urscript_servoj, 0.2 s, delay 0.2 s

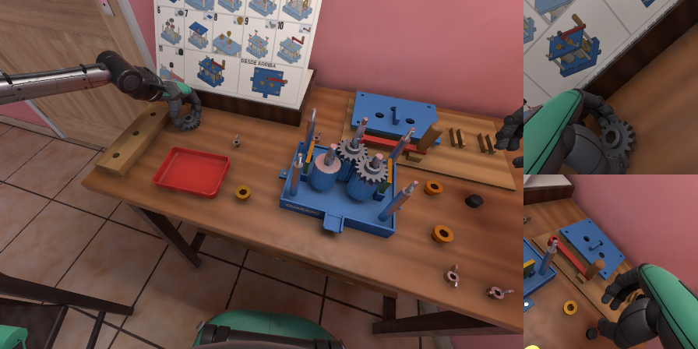R joints 139 104 -117 134 73 -72 31, 416 -345 993, 0 0 -100, 100 4 0, 18, tips 15 30 124, 24 64 125, 6 63 125, -10 40 66, -21 39 60. L joints 97 58 -106 89 77 -36 21, 611 270 837, 1 -1 -100, -95 31 -2, 46, tips 15 -15 125, 24 -75 126, 7 -76 125, -10 -40 65, -21 -39 59. Torso joints 225. Base. Head 6 46. Camera 141 9 1265, 58 8 -81, 11 -99 -2
servoj([2.4200, 1.8085, -2.0503, 2.3341, 1.2804, -1.2606, 0.5390]) # right
rq_move(207) # right
set_thumb([0.015, 0.030, 0.124]) # right
set_index([0.024, 0.064, 0.125]) # right
set_middle([0.006, 0.063, 0.125]) # right
set_ring([-0.010, 0.040, 0.066]) # right
set_little([-0.021, 0.039, 0.060]) # right
servoj([1.6923, 1.0134, -1.8553, 1.5506, 1.3369, -0.6266, 0.3660]) # left
rq_move(132) # left
set_thumb([0.015, -0.015, 0.125]) # left
set_index([0.024, -0.075, 0.126]) # left
set_middle([0.007, -0.076, 0.125]) # left
set_ring([-0.010, -0.040, 0.065]) # left
set_little([-0.021, -0.039, 0.059]) # left
set_torso([0.225])
set_base([0.000, 0.000, 0.0000])
set_head([0.1109, 0.8037])

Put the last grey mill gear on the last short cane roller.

servoj([2.4201, 1.8105, -2.0496, 2.3353, 1.2805, -1.2612, 0.5381]) # right
set_thumb([0.014, 0.030, 0.124]) # right
set_index([0.023, 0.063, 0.125]) # right
set_little([-0.022, 0.039, 0.059]) # right
servoj([1.7085, 1.0238, -1.8466, 1.5691, 1.3400, -0.6493, 0.3679]) # left
rq_move(175) # left
set_thumb([0.016, -0.034, 0.121]) # left
set_index([0.023, -0.066, 0.123]) # left
set_middle([0.006, -0.067, 0.123]) # left
set_ring([-0.010, -0.040, 0.060]) # left
set_little([-0.020, -0.039, 0.055]) # left
set_base([0.000, 0.000, 0.0004])
